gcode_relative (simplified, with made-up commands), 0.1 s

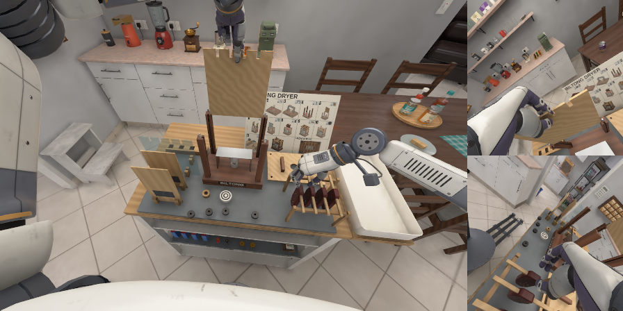R 458 -195 184, 0 0 -100, 0 100 0, 22, tips 15 28 124, 24 65 125, 6 65 125, -10 40 66, -22 39 60. L 683 56 487, 2 -3 -100, -100 -6 -1, 0, tips 15 -39 124, 25 -52 126, 7 -53 125, -9 -35 64, -21 -41 53. Base. Head 6 50. Camera 127 8 691, 64 7 -76, 11 -99 0

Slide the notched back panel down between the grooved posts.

T2 G91 G1 X-0.1 Y-0.3 Z-16.6
